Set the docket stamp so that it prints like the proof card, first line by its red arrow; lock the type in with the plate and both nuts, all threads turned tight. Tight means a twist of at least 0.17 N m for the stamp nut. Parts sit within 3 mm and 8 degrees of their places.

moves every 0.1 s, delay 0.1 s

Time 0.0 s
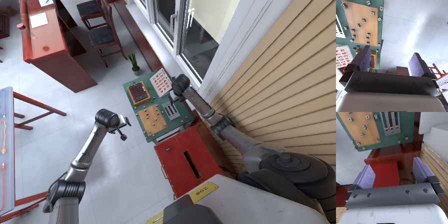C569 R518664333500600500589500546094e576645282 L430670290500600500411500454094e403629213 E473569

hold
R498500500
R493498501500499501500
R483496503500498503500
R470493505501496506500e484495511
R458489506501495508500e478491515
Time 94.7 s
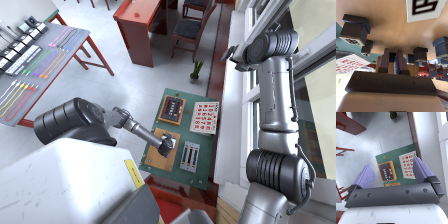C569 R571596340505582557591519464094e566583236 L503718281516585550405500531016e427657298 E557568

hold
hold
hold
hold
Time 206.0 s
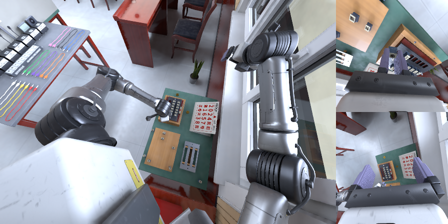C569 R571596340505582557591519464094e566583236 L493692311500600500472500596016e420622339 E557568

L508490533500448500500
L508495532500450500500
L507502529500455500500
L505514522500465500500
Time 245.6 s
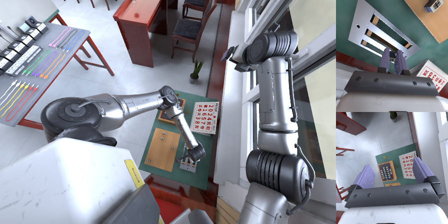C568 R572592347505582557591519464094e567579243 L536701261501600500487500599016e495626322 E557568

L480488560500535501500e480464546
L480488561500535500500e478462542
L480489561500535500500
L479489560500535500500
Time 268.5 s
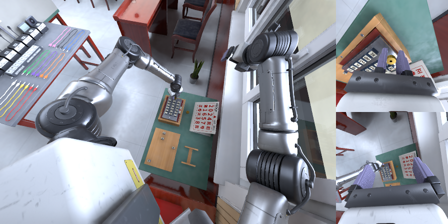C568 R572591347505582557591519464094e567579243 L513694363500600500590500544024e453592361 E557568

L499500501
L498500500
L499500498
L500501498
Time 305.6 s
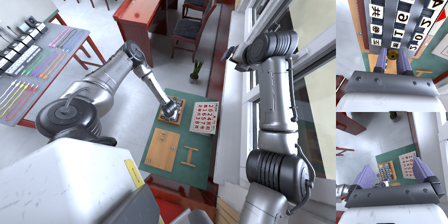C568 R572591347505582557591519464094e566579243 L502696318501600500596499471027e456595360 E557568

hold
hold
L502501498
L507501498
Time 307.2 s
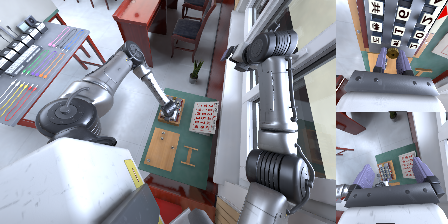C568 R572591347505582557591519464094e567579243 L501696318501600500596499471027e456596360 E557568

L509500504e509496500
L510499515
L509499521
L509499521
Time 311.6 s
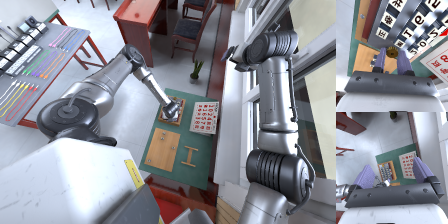C568 R572592347505582557591519464094e567579243 L503697318500600500599500511030e455599359 E557568

L502500501500483500500
L502500500500487500500
L500500500500493500500
hold
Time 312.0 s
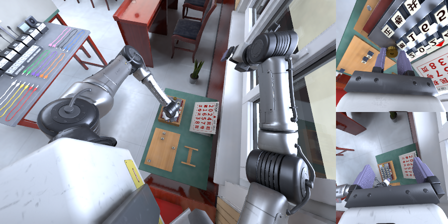C568 R572592347505582557591519464094e567579243 L504697318500600500595500532030e454600358 E557568

hold
L501500500500500500492
hold
L500500500
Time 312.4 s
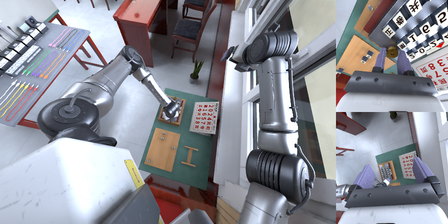C568 R572592346505582557591519464094e567579243 L504697318500600500594500533030e453600358 E557568

hold
L500500500500500500492
hold
L500500500500500500492
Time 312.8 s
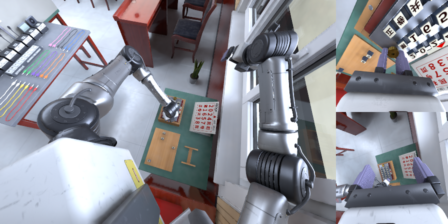C568 R572592347505582557591519464094e567579243 L504697318500600500594500533023e453600358 E557568

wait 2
L500500500500507500500
L499500500500515500500
L498500500500518500500
L498500500500518500500
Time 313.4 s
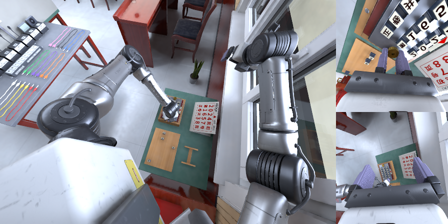C568 R572592347505582557591519464094e567579243 L504697318500600500598500521023e454600358 E557568

L498500500500519500500
L498500500500519500500
L499500500500515500500
L499500500500510500500
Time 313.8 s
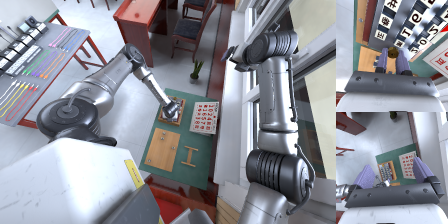C568 R572592347505582557591519464094e567579243 L503697318500600500600500496023e455598359 E557568

L499500499500507500500e504496501
L499500500500507500500
L499500500500508500500
L500500500500507500500
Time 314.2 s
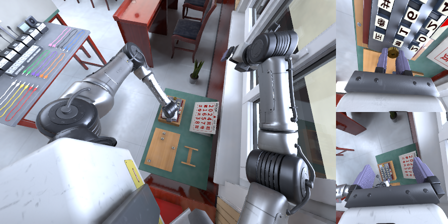C568 R572592347505582557591519464094e567579243 L502697318500600500599500487023e456597359 E557568

L500500499500505500500
hold
hold
hold
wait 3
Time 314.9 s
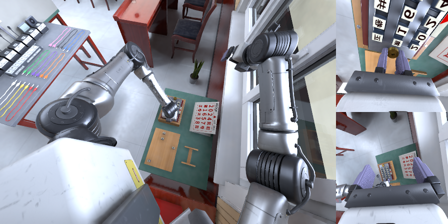C568 R572592347505582557591519464094e567579243 L502697318500600500598500482023e457597359 E557568

hold
L500500499500508500500
L499500499500515500500
L499500500500519500500
L499500501500518500500
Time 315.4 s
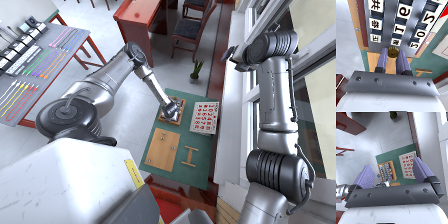C568 R572592346505582557591519464094e567579243 L502697318500600500595500470024e458596359 E557568

L499500501500512500500e499500500
L500500500
hold
hold
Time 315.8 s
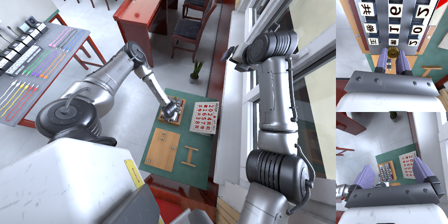C568 R572592347505582557591519464094e567579243 L502697318500600500590500457024e458596359 E557568

L500500500500501500510
L500500500500501500507
hold
hold
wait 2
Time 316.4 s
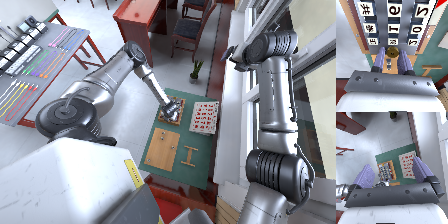C568 R572592347505582557591519464094e567579243 L502697318500600500590500457031e458595359 E557568

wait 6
L500495500
L500489501500500500540
L498479502500500499540
L494473502500500500540
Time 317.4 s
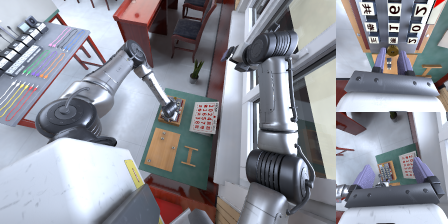C568 R572592346505582557591519464094e567579243 L502695318500600500590500456031e457594360 E557568

L483471504499500500540
L472473507499500500540e456487506
L459476512500500500540
L450478514500500501534
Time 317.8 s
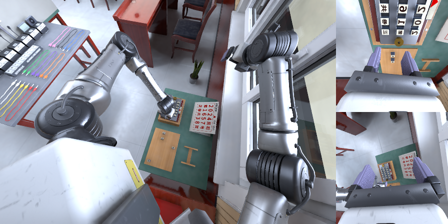C568 R572592347505582557591519464094e567579243 L496683320501600499590499456056e446588363 E557568

L451480513
L457482512500500500500e440485491
L468487508
L479492505
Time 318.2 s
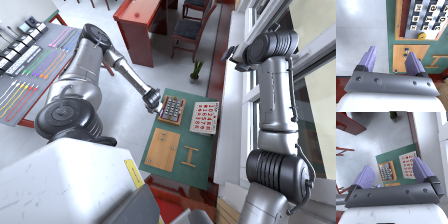C568 R572591347505582557591519464094e567579243 L477674325500600499590499456077e421580362 E557568

L492496503
L498499501
hold
hold
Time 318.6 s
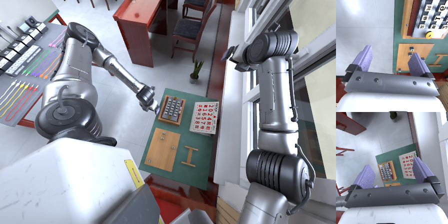C569 R571596340505582557591519464094e566583236 L470677320500600500590499457090e412583352 E557568

hold
hold
hold
hold
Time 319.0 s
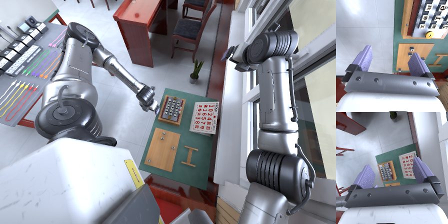C569 R571596340505582557591519464094e566583236 L470677320500600500590500457090e412583352 E557568

hold
hold
hold
hold
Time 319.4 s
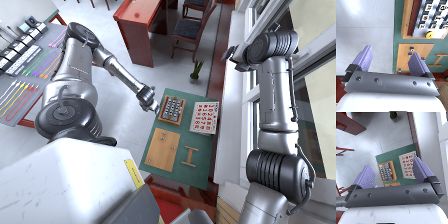C569 R571596340505582557591519464094e566583236 L470677320500600500590500457090e412583352 E557568

done
